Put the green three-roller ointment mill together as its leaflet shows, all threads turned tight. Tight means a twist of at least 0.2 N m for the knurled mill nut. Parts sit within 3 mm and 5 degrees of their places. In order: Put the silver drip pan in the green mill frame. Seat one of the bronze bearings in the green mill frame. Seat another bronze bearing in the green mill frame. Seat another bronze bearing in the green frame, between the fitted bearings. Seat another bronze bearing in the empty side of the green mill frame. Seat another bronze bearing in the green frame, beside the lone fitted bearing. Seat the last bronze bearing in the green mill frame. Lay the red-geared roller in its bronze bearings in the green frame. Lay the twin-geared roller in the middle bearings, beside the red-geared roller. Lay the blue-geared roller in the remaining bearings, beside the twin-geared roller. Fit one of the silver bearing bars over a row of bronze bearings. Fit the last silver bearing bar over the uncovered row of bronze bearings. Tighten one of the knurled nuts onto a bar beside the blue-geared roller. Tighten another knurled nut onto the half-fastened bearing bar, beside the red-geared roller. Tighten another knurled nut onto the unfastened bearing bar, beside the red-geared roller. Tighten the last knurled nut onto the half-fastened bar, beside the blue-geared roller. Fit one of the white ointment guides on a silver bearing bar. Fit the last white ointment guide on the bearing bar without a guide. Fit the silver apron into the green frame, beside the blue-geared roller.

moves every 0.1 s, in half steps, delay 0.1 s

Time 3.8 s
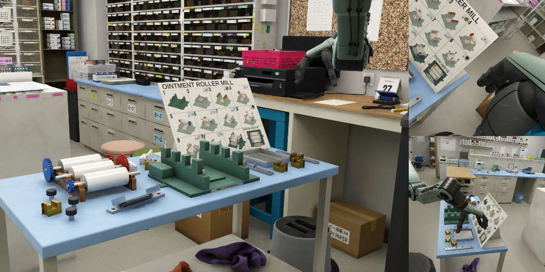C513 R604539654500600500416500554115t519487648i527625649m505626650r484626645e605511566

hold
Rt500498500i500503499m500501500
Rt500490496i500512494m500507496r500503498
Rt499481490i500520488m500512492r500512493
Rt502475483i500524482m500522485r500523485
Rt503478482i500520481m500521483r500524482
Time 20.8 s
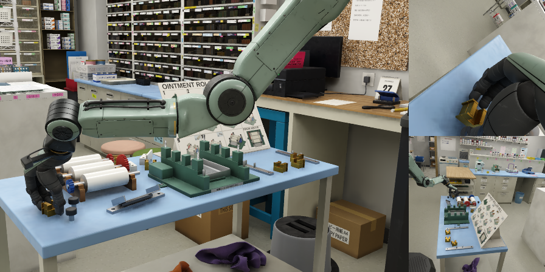C513 R410601494513598516423500563038t520527648i531585650m508585650r486548580e514533479

Rt500504500i500496500m500495500
Rt500503500i500496500m500495500
Rt500503500i500496500m500495500
Rt500503500i500496500m500495500
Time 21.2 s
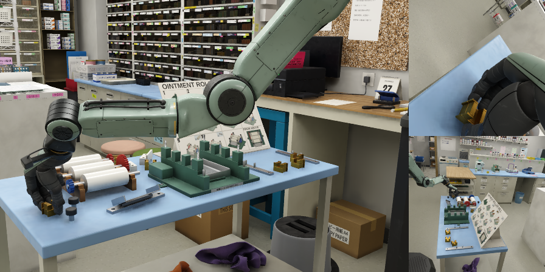C513 R410601494513598516423500563028t520531648i531579650m508578650r486548580e514533479

Rt500503500i500496500m500495500
Rt499500500i500496500m501500500
Rt500499500i500496500m500501500
Rt500503500i500499500m500498499
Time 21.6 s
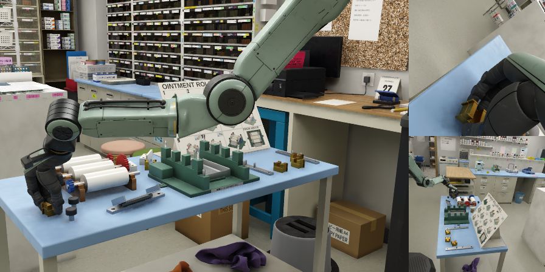C513 R410601494513598516423500563026t519531649i531576650m508577650r486548580e514533479

Rt501510498i500498499m499494498r500501498
Rt502516496i499496498m500492497r501500496
Rt501516496i499494498m500492497
R500498500i499493498m500492497r500500496
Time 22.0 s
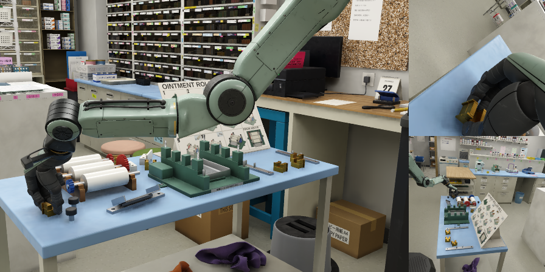C513 R410601494513598516423500563022t520534648i531576650m508575650r487548576e514533479

R500482500r500500497
R502462501r500500497
R511442507500494500500r500501497
R522430512500488500500
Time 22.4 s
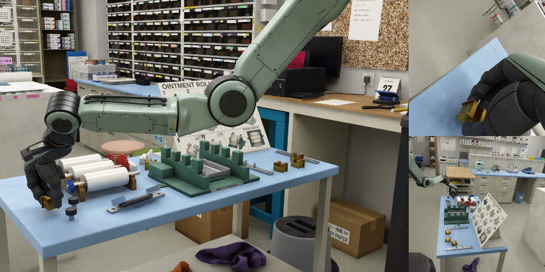C513 R411594495513598517421500562022t520534648i531575650m508575650r487548573e516535480

R532432519500484500500t501515496r500501497
R544444528501478498500
R551454532501476498500r500501497
R555458535499472498500
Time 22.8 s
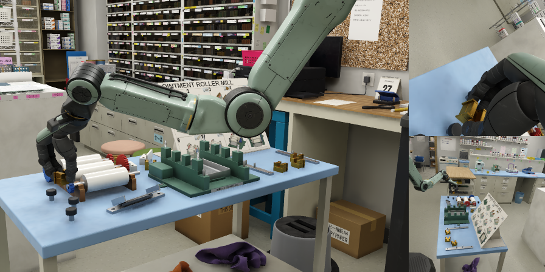C513 R420581500510598519413499549022t520534648i531575650m508575650r487550570e527542484

R565462542499466498500
R578466550500462500500r500502499
R587472554500456500500
R592476558501450498500
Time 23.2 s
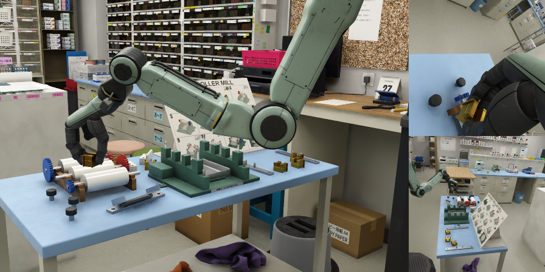C513 R437573511504598520402499521022t520534648i531575650m508575650r487552568e544550490

R592482558501450498500
R590488557500450500500
R588492557499452498500
R588494557499454498500
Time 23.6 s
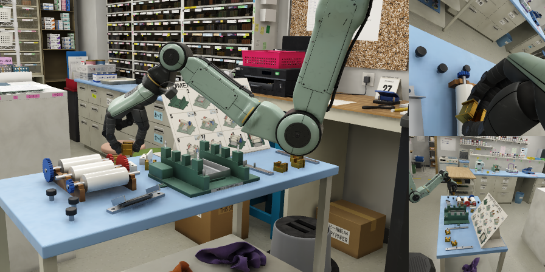C513 R457570523496598521402499482022t520534648i531575650m508575650r487552568e559553494

R588498557501456498500
R590502559501458498500
R593504560499460498500
R593508560499464498500
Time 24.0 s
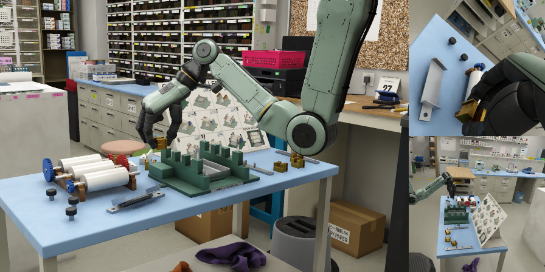C513 R477570536488598518413499451022t520534648i531575650m508575650r487552568e565554496

R588516559501472498500
R575526551501482496500
R546534531499490496500
R516534510
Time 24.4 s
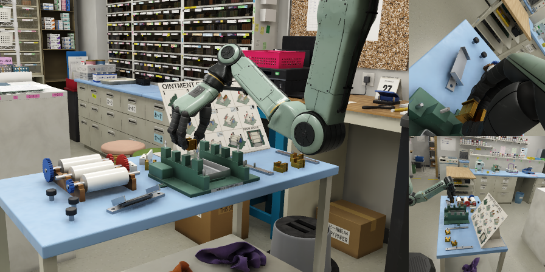C513 R492575546486598516422499438022t520534648i531575650m508575650r487552568e568554498

R502522501
hold
hold
hold
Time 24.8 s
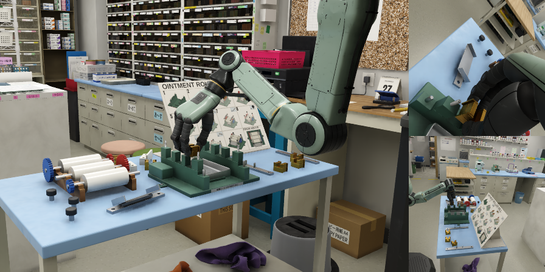C513 R492578546487598516422500438022t520534648i531575650m508575650r487552568e569554497

R498502499501502498500
R496504499
R499506498501502498500
R501510498
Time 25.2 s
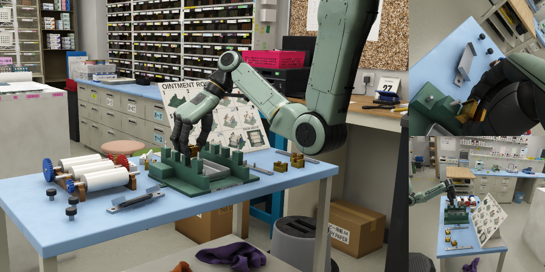C513 R492579546488598517421501439022t520534648i531575650m508575650r487552568e569554497

R500518500
R500524500
R500526500
R500522500
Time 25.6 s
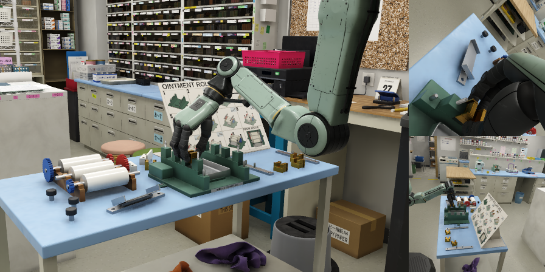C513 R492584546489598517421501439022t520534648i531575650m508575650r487552568e570555495

R500516500
R500512500
hold
hold
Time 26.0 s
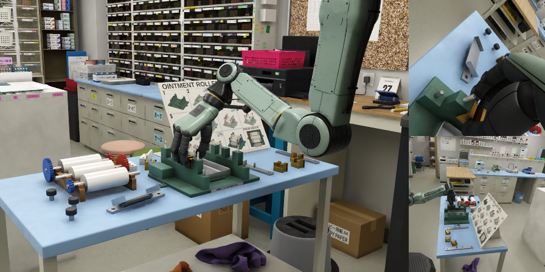C513 R492586546488598517421501439022t520534648i531575650m508575650r487552568e570555495

R500502500t500511497i499495499m499494498
Rt500504499i500498499m500498499
Rt500499500i500501500m500501500
R500500500
Rt500499500i500501500m500501500
Ri500501500m500501500
Rt500497500i500503500m500503500
Rt500493500i500507500m500509500r500498503
